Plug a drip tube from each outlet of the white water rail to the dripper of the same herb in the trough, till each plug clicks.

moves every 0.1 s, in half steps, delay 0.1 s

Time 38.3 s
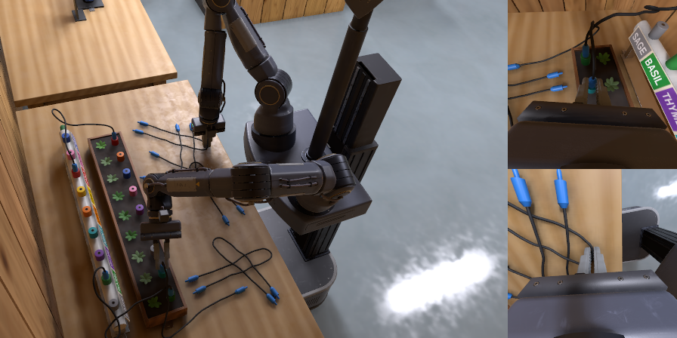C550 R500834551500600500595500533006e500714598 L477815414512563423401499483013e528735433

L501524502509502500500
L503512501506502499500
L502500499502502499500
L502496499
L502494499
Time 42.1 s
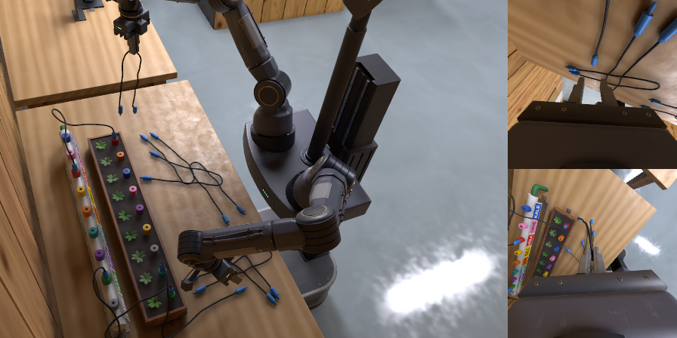C550 R435748564500600500547500588005e503710597 L529814410554582516444521580029e569734401

R478586540502468504500 L520532499530510501500
R525590546502476504500 L512528501513504500500
R551586553501482502500e554494563 L507516501504502500500
R558580558500490500500e559492555
R564574564500496500500 L500500500
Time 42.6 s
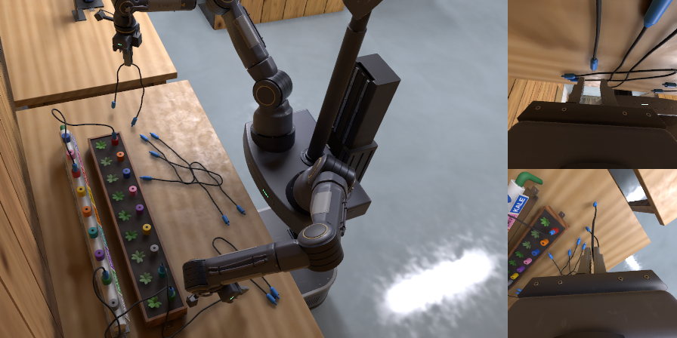C550 R432770575499600501521500598005e505715607 L534822409556576532451500587029e572743396

R566570565
R566568565
R566572565
R562572561
R561576559e538500521
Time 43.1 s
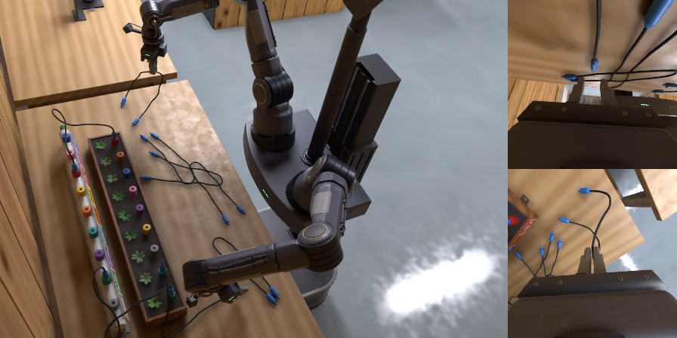C550 R450790593499600501519499598005e523710615 L534822409556576531451500587029e571743396

R556584554
R550590551
R546594546
R540592540
R535586534
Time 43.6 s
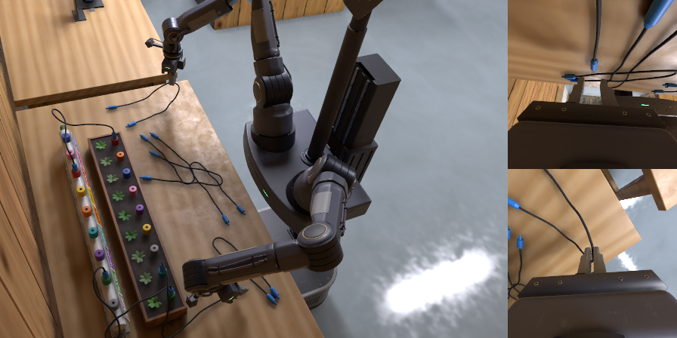C550 R464814607499600500519500598005e529713621 L534822409556576531451500587029e571743396

R529572526
R521554521
R516536514
R509520509
hold
